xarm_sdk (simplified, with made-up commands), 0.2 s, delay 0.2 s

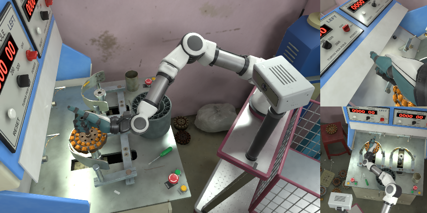R 781 618 272, 18 98 10, 98 -19 10, 0, tips 61 97 79, 23 44 56, 5 44 51, -13 42 48. Camera 283 829 877, 38 -57 -73, -83 -56 0
arm.set_servo_cartesian([780.7, 618.3, 272.1, 44.4, -81.7, -145.0])
arm.set_gripper_position(0)
arm.move_thumb(60.6, 97.3, 79.4)
arm.move_index(23.1, 44.0, 55.6)
arm.move_middle(5.4, 43.7, 51.5)
arm.move_ring(-12.7, 42.2, 47.8)

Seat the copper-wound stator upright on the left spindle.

arm.set_servo_cartesian([781.2, 618.5, 272.9, 51.3, -82.5, -152.0])
arm.move_thumb(62.7, 96.2, 79.4)
arm.move_index(22.9, 46.3, 55.6)
arm.move_middle(5.2, 47.7, 52.3)
arm.move_ring(-13.0, 44.5, 45.7)
